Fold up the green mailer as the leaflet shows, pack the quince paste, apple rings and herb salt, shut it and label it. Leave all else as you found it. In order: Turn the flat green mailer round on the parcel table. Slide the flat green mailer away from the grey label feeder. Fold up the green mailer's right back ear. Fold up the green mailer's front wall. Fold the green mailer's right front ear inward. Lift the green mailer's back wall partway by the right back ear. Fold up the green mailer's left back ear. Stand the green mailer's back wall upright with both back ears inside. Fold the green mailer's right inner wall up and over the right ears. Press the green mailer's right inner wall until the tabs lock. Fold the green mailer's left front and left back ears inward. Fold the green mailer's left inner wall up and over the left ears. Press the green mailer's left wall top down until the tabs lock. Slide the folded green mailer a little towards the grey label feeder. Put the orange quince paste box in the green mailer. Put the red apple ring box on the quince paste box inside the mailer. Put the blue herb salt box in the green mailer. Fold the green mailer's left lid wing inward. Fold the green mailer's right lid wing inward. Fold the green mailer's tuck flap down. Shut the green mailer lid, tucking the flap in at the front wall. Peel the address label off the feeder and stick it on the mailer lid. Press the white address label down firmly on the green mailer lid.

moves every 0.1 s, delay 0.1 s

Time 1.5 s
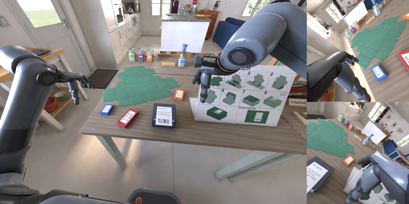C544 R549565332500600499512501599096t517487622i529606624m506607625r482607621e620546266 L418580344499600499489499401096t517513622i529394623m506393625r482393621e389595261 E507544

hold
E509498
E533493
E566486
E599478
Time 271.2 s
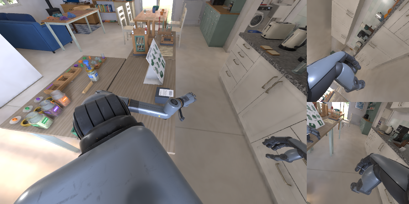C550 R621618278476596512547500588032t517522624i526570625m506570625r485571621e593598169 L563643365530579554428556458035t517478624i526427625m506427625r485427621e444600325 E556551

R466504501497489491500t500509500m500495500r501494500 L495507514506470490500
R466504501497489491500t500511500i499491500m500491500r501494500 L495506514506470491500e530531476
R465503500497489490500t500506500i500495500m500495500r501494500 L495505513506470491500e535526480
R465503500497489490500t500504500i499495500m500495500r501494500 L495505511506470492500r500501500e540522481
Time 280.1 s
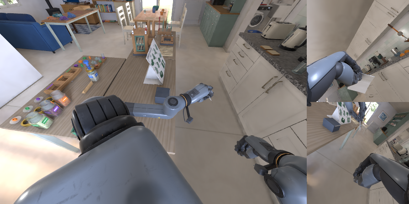C550 R596622278500600500519500598000t516541623i524552625m506550624r487551621e591599167 L573599337576557530446582480000t516458622i524448624m506445624r487449621e436600318 E556551

L505517497500523501500e522548449
L505519497499522500500e526534466
L507517495500525499500e527518491
L508518493500528500500e527508510
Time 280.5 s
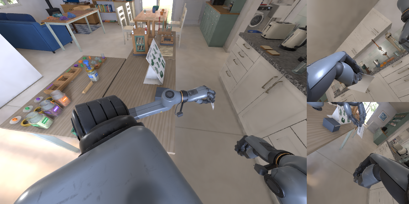C550 R596622278500600500519500598000t516541623i524552625m506550624r487551621e591599168 L576606334582558501442582500000t516458622i524448624m506445624r487449621e446615305 E556551

L508519492500528500500
L506515493500524500500
L503507495500514500500
L501502498t502494498r500501500
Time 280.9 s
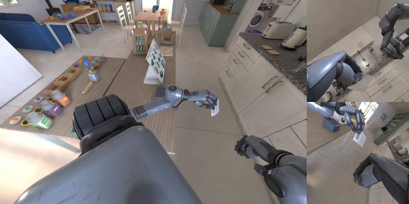C550 R596622278500600500519500598000t516541623i524552625m506550624r487551621e591599167 L579613329577557471447582521000t516458622i524448624m506445624r487449621e455615312 E556551

Lt502496499i500504498m500501499
Li500504499
hold
Lm500501500
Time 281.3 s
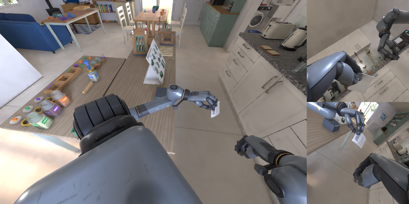C550 R596622278500600500519500598000t516541623i524552625m506550624r487551621e591599168 L579613329576557470447582521000t516459622i524448624m506445623r487450621e455615312 E556551

B500500504
B500500512
B501500523
R499500501 B501500534
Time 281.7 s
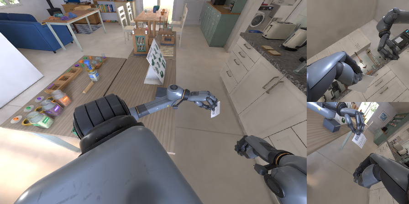C550 R596622278500600500519500598000t516541623i524552625m506550624r487551621e591599168 L579613329576558470447582521000t516459623i524448624m506445624r487450621e455615312 E556551

R499500502 L499500502 B500500543
B500500551
L498499500 B500500559
B499500565
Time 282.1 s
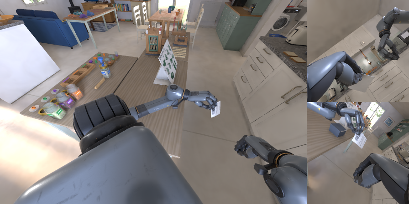C550 R595622278500600500519500598000t516541623i524552625m506550624r487551621e592599170 L579613329576558470447582521000t516459623i524448624m506445624r487450621e453614311 E556551

B499500571
R499500501 B499500576
B499500579
B499500581
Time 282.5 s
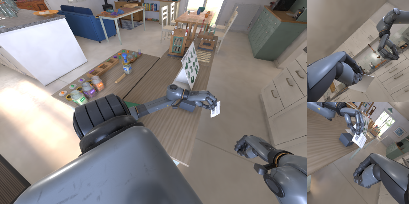C550 R595622278500600500519500598000t516541623i524552625m506550624r487551621e591599168 L578613329576557470447582521000t516459623i524448624m506445624r487450621e455614312 E556551

Ri500497499 L499500500500499500500 B499500583
Rt501504500 B499500582
B499500580
B499501576
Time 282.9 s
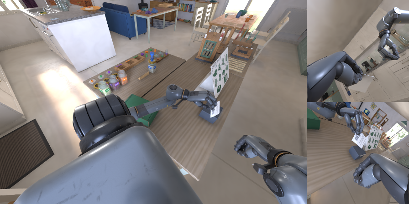C550 R595622278500600500519500598000t516541623i524552625m506550624r487551621e592599171 L578613330576558471446582521000t516459623i524448624m506445624r487450621e452615311 E556551

Rt501503499 B498501570
Rt500502499 B498501565
B499501559
R500499499 B499501552
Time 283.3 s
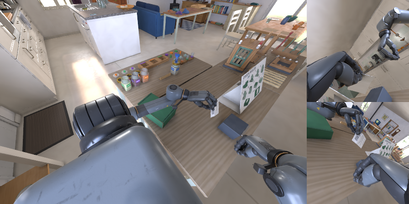C550 R595622278500600500519500598000t516542623i524552625m506551625r487551621e591599168 L578613329576557471446582521000t516459623i524448624m506445624r487450621e454615312 E556551

L501500500 B499501541
R501500499t501503499 B499501531
B499501522
L501500498500501500500 B499501512
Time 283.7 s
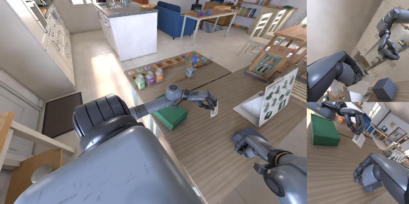C550 R595622278500600500519500598000t516541623i524552625m506551625r487551621e591599168 L579613329576557471446582521000t516459623i524448624m506445624r487450621e455615312 E556551

R500500498 L502500498
B500501501
R501500500t500503499 B500501502
B500501504
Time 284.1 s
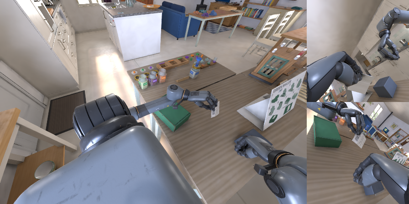C550 R595622278500600500519500598000t516541623i524552625m506551625r487551621e591599168 L579613329576557470447582521000t516459623i524448624m506445624r487450621e455615312 E556551

B500501506
B500501508
B500501509
B500501511
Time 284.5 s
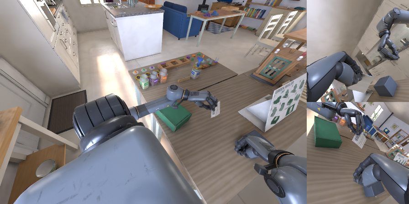C550 R596622278500600500519500598000t516541623i524552625m506551625r487551621e591599168 L579613329576557470447582521000t516459623i524448624m506445624r487450621e455615312 E556551

B500501512
Ri500498499 B500501513
B500501513
B500501514
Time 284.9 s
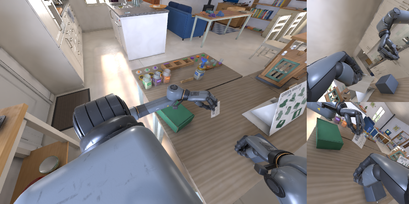C550 R596622278500600500519500598000t516542623i524552625m506551625r487551621e591599168 L579613329576557470447582521000t516459623i524448624m506445624r487450621e455615312 E556551

B500501515
B500501516
B500501517
B500501517
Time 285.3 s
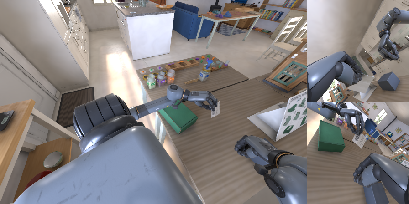C550 R596622278500600500519500598000t516542623i524553625m506551625r487551621e591599168 L579613329576557470447582521000t516459623i524448624m506445624r487450621e455615312 E556551

B500501518
B500501518
B500501518
B499501518
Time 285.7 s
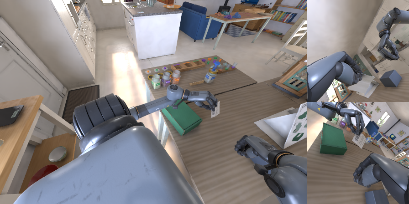C550 R596622278500600500519500598000t516542623i524553625m506551625r487551621e591599168 L579613329576557470447582521000t516459623i524448624m506445624r487450621e455615312 E556551

B499501517
B500501518
B500501517
B500501516
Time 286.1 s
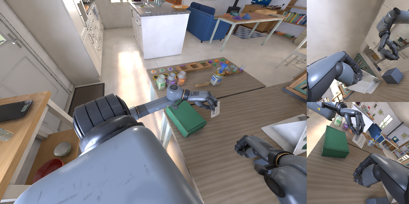C550 R596622278500600500519500598000t516542623i524553625m506551625r487551621e591599168 L579613329576557470447582521000t516459623i524448624m506445624r487450621e455615312 E556551

B500501515
B500501514
Ri500497499 B500501513
B500501512
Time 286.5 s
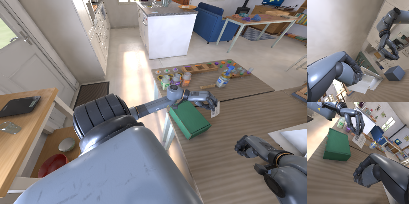C550 R596622278500600500519500598000t516542623i524553625m506551625r487551621e591599168 L579613329576557470447582521000t516459623i524448624m506445624r487450621e455615312 E556551

B500501512
B500501510
B500501509
B500501507
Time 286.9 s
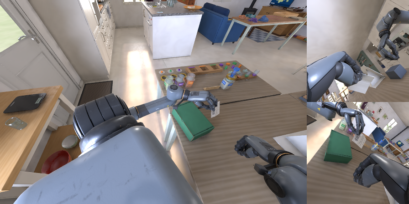C550 R596622278500600500519500598000t516542623i524553625m506551625r487551621e591599168 L579613329576557470447582521000t516459623i524448624m506445624r487450621e455615312 E556551

B500501506
B500501504
B500501503
hold
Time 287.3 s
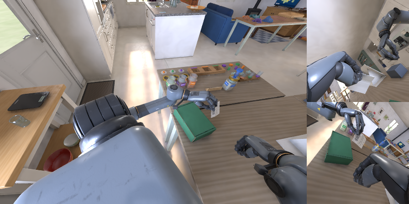C550 R596622278500600500519500598000t516542623i524553625m506551625r487551621e591599168 L579613329576557470447582521000t516459623i524448624m506445624r487450621e455615312 E556551

hold
hold
B500500500
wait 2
Lt501495499i500504498r500501500
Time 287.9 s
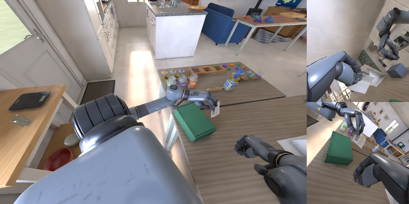C550 R596622278500600500519500598000t516542623i524553625m506551625r487551621e591599168 L579613329576557470447582521000t516459623i524448624m506445624r487450621e455615312 E556551

hold
hold
hold
hold
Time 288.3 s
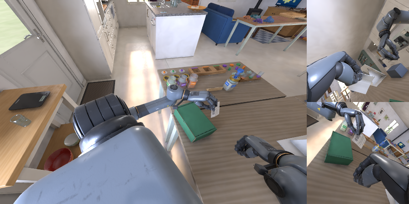C550 R596622278500600500519500598000t516542623i524553625m506551625r487551621e591599168 L579613329576557470447582521000t516459623i524448624m506445624r487451621e455615312 E556551

hold
hold
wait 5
E495501
E474502
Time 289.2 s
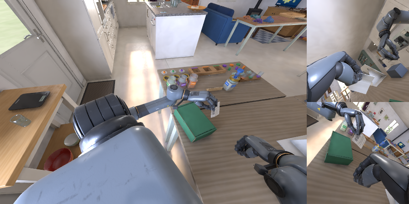C550 R595622278500600500519500598000t516542623i524553625m506551625r487551621e591599168 L579613329576557470447582521000t516459623i524448624m506445624r487451621e455615312 E556551

E442505
E409507
E389509
E387509
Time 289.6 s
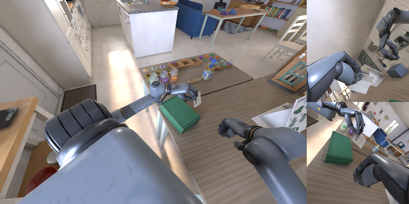C552 R580621300500600500494500600000t516542623i524553625m506551625r487551621e604599193 L551613346581557490443582507000t516459623i524448624m506445624r487451621e436614298 E541552

E405507
E438505
hold
hold
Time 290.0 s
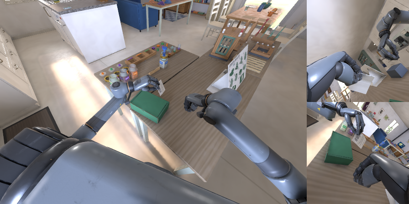C553 R548621325500600500457500590000t516542623i524553625m506551625r487551621e610598234 L504612356579557521445582485000t516459623i524448624m506445624r487451621e415614269 E519554

hold
hold
hold
hold
R491504506 L496503499496497496500
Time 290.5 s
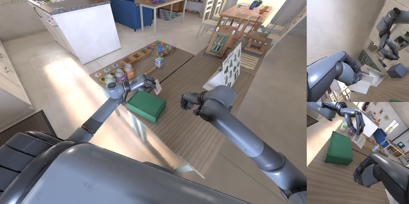C553 R546621326500600500455500589000t516542623i524553625m506551625r487551621e610598237 L501612356578557523445582484000t516459623i524448624m506445624r487451621e414613267 E518554

R482508513500499500500 L493506498491495493500
R477509516 L491507497489494491500
R477509516 L491507498490494491500
R478509516 L492507498490494491500
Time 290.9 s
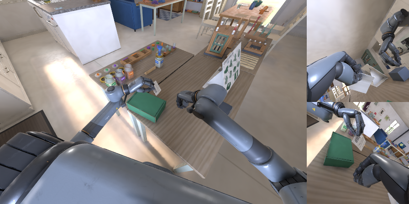C553 R538624332500600500454500589000t516542623i524553625m506551625r487551621e604600245 L498614355582552522455584470000t516459623i524448624m506445624r487451621e416616259 E518554

R478509515500499500500 L493507497489494492500
R478509515 L493507497489494492500
R478510515 L492507497490494491500
R478509516501499500500 L491507497490494491500
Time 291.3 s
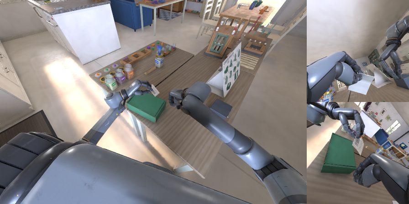C553 R530627338500600499453501588000t516542623i524553625m506551625r487551621e599602251 L495617354586546522467583455000t516459623i524448624m506445624r487451621e418617254 E518554

R480508514 L492507497490494491500
R488505508 L492507497490494491500
R496502503 L492507497489494492500
R500500500 L493507496489494492500
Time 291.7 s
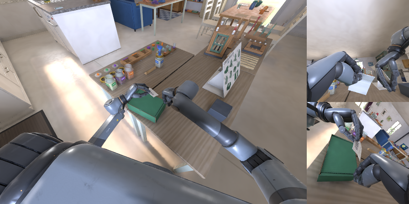C554 R522631343500600500452500588000t516542623i524553625m506551625r487551621e593603257 L491620353590536524485577439000t516459623i524448624m506445624r487451621e422619245 E518554

L493507496490494492500
L492507497490494491500
L493506498490494492500
L496504498494496495500
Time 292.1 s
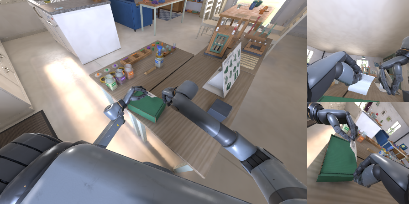C553 R522631343500600500452500588000t516542623i524553625m506551625r487551621e593603257 L488623352592529528501568426000t516459623i524448624m506445624r487451621e425619238 E518554

hold
hold
hold
hold
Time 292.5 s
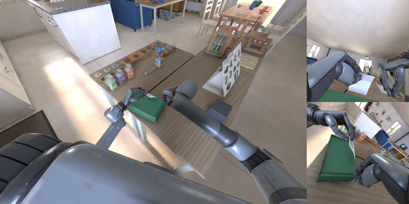C553 R522631343500600500452500588000t516542623i524553625m506551625r487551621e593603257 L487623351592527529504565424000t516459623i524448624m506445624r487451621e426619237 E518554

hold
R500499500 L500500499
hold
hold
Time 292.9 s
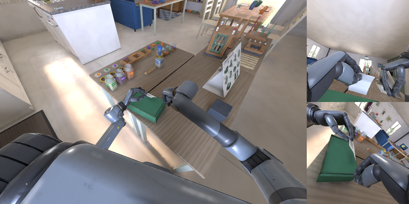C553 R522631343500600500452500588000t516542623i524553625m506551625r487551621e593603257 L487623351592528529504565424000t516459623i524448624m506445624r487451621e426619237 E518554

hold
L500506500
L500513499e508503499
L500516498e509503499
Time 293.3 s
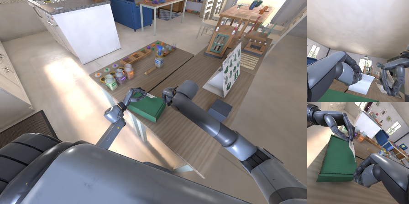C553 R522631343500600500452500588000t516542623i524553625m506551625r487551621e593603257 L487625351592528529504565424000t516459623i524448624m506445624r487451621e427620237 E518554

R498500501 L499515498e507502499
R488503507 L498514496
R478506514 L497514495
R472507517 L496515495
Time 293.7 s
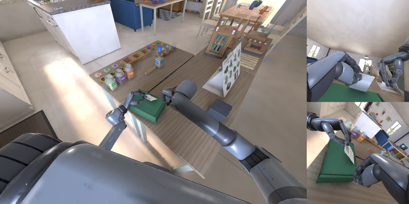C553 R519631346500600500452500588000t516542623i524553625m506551625r487551621e589603261 L487631350592527529504565424000t516459623i524448624m506445624r487451621e429620236 E518554

R471507518 L496515495e498499498
R473508517 L497514494e494498499
R475507515 L497513494
R484504509 L498508497
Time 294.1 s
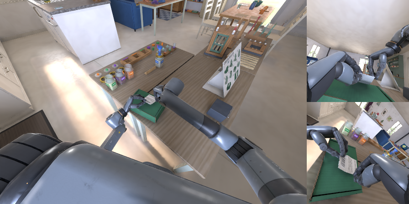C553 R507635353500600500452500588000t516542623i524553625m506551625r487551621e579601268 L485638347592528529504565424000t516459623i524448624m506445624r487451621e429620235 E518554

hold
R500500500
hold
R499501501
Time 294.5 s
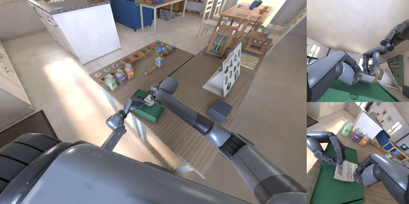C553 R504635355500600500452500588000t516542623i524553625m506551625r487551621e577601269 L485639347592528529504565424000t516459623i524448624m506445624r487451621e429620235 E518554

R489507507t500502499e493495508
R479512512e489488516
R480514511e488490514
R487513507
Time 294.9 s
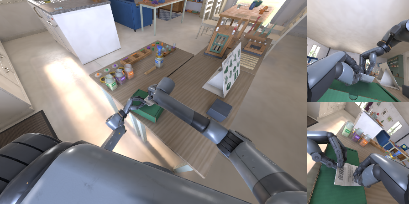C553 R500638358500600500452500588000t516541623i524552625m506551625r487551621e574599273 L485639347592528529504565424000t516459623i524448624m506445624r487451621e429620235 E518554

R494510503 L500500499
R498508501
R500509499i500498500
R501512499t503516494i499491497m500496498
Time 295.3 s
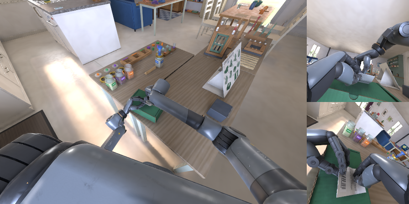C553 R496642360500600500452499588000t516541623i524552624m506551625r487551621e571598275 L485639347592528529504565424000t516459623i524448624m506445624r487451621e429620235 E518554

Rt505528486i499483492m500492495 Lt503493498r500501500
Rt507535480i498480489m500490494 Lt503492497i500505498
R502512498t507534481 Lt503491497i500506498
hold
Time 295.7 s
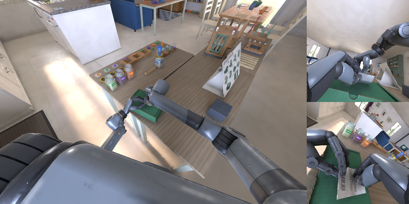C553 R496643361499600501452498588000t514544622i524549624m506550624r487551621e571598275 L485639347592528529504565424000t516459623i524447624m506446624r487451621e429620235 E518554

Lt502493497i500506498r500501499
Lt501498499i500502499r500501500
Lt500501500i500499500m500499500r500499500
Lt500501500i500498500m500498500r500498500
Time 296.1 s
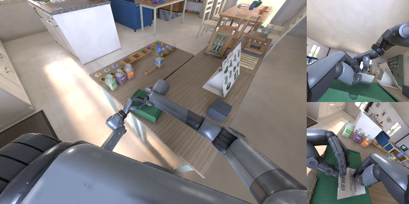C553 R495643360499600501452498588000t514545622i524549624m506551624r487551621e571599275 L485639347592528529504565424000t516459623i524447624m506446623r487452621e429620235 E518554

Rt506526487i499485493m500492496 Lt500502500i500498500m500497500r500497500
Rt504519491i499490495m500494497 Lt501502500i500497500m500497500r500496500
Rt503511495i500495498m500497499 Lt501506500i501493500m500494500r499492500
Rt502503498i500499500m500499500 Lt502509500i501492500m500494501r499492500
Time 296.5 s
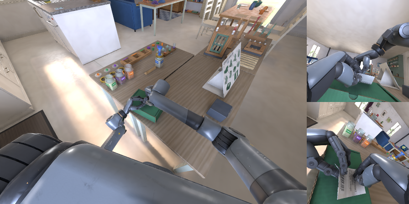C553 R495643360499600501452498588000t514544622i524549624m506551624r487551621e571599275 L485639347592528529504565424002t515462623i524444624m506442623r487448620e429620235 E518554

Rt501499499i500502501m500501501 Lt503510500r499491500
Rt501500499i500503501 Lt503508501r499493501
R503511499t502508497i500500499m500499500 L499500500t503506501
Rt504522491i499492496m500495498 L493499498t503504501
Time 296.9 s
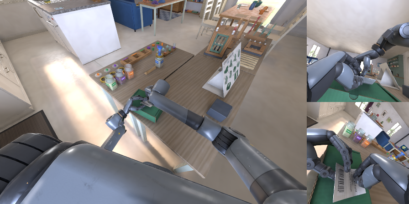C553 R495643360499600501452498588000t514540622i524548623m506550624r487551621e571598275 L485639347592528529504565424017t516471623i525437624m506437624r486439621e429620235 E518554

Rt506534483i499484492m500491496 L486499496t503502501r500499500
Rt507534482i499483492m500491496 L481499495t504500500
Ri499483491 L479499494t504498500
L477498493
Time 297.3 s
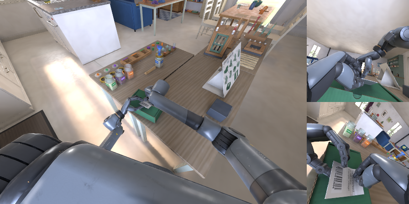C553 R495643360499600501452499588000t514544621i524548623m506550623r487551621e571599275 L480639346592528529504565424021t516474624i525437624m506437624r486436621e426619234 E518554

Rm500491495 L476497492t503497499
Rt508532482i499482490 L483498495t502497499
Rm500490495 L492499498t502496499
Ri499483491 Lt501497500
